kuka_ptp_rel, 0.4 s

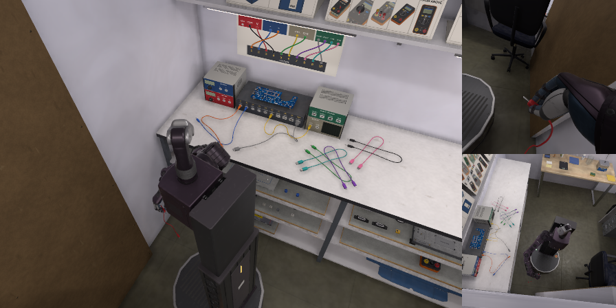R joints 38 27 -81 57 114 -45 -75, 387 -60 650, -27 12 -95, 22 97 6, 7, tips 14 28 105, 18 48 106, 3 47 106, -10 41 103, -23 42 92. Torso joints 691. Base. Camera -470 409 2125, 41 -51 -76, -80 -60 -3

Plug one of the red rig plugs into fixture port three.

PTP_REL {A1 8.13, A2 10.03, A3 -5.92, A4 22.24, A5 -7.55, A6 6.01, A7 27.28}
GRIP(0.0)
SET_thumb({thumb_x 0.4, thumb_y 5.0, thumb_z -2.6})
SET_index({index_x -0.2, index_y -2.6, index_z -0.4})
